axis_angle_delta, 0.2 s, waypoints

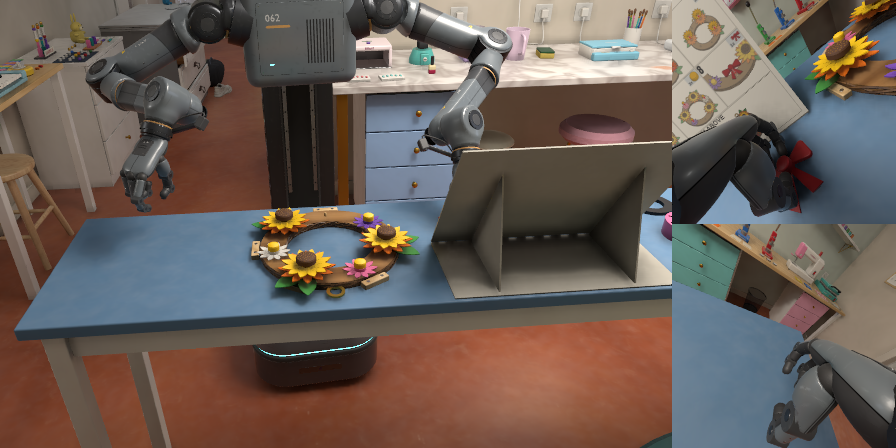R 488 -354 84, 1 0 -100, 82 -57 1, 26, tips 17 17 107, 27 76 109, 6 43 75, -13 40 67. L 556 288 2, 1 -1 -100, -100 8 -1, 12, tips 17 -26 108, 26 -66 109, 6 -44 75, -13 -40 66. Base. Camera 1541 -133 603, -86 13 -49, 16 99 -2

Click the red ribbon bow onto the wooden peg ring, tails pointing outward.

right position: 0.0 0.0 0.0; gripper: 2.6; thumb: 0.0 0.0 0.0; index: 0.0 0.0 0.0; middle: 0.0 0.0 0.0; ring: 0.0 0.0 -0.1
left position: 0.0 0.0 -0.1; gripper: 0.5; thumb: 0.0 -0.5 0.0; index: -0.1 0.7 0.0; middle: 0.0 0.0 0.0; ring: 0.0 0.0 0.1
base: 0.0 0.0 0.0
